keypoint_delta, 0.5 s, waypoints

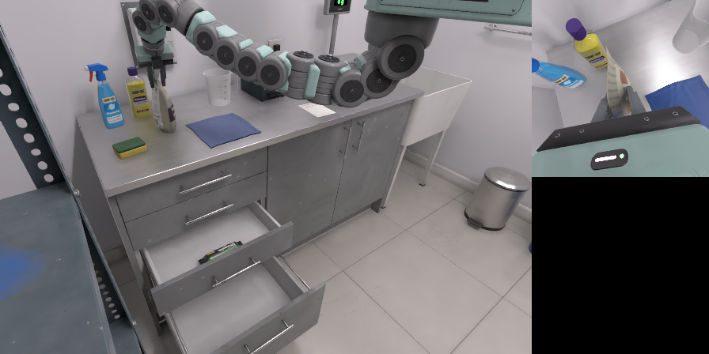R -388 363 1094, -20 89 40, 89 0 45, 29. Base. Camera 1457, 1 58 81, 100 -2 0

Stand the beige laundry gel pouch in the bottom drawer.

R500500500526500513475500487 B500500500
